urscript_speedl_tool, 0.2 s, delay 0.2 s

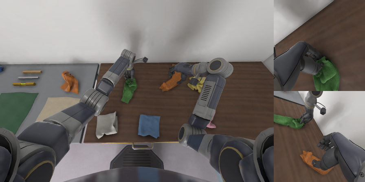R 218 507 407, -10 99 12, -64 -15 75, 45, tips 15 17 125, 21 77 125, 4 77 125, -12 77 122, -28 79 110. L -37 646 514, 6 93 -36, 15 -37 -92, 2, tips 16 -39 123, 20 -57 125, 5 -56 125, -13 -50 122, -28 -52 109. Base. Head 0 57. Camera 1470, 0 84 54, 100 0 0

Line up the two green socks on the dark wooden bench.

speedl(in_tool([0.000, 0.000, 0.000, 0.00, 0.00, 0.00]), a=5) # right
rq_move(136) # right
set_thumb([0.000, 0.000, 0.000]) # right
set_index([0.000, 0.000, 0.000]) # right
set_middle([0.000, 0.000, 0.000]) # right
set_ring([0.000, 0.000, 0.000]) # right
set_little([0.000, 0.000, 0.000]) # right
speedl(in_tool([-0.002, 0.001, -0.012, 0.08, 0.01, 0.00]), a=5) # left
rq_move(255) # left
set_thumb([0.000, 0.000, 0.000]) # left
set_index([0.000, 0.000, 0.000]) # left
set_middle([0.000, 0.000, 0.000]) # left
set_ring([0.000, 0.000, 0.000]) # left
set_little([0.000, 0.000, 0.000]) # left
set_base([0.000, 0.000, 0.00])
set_head([0.00, 0.00])
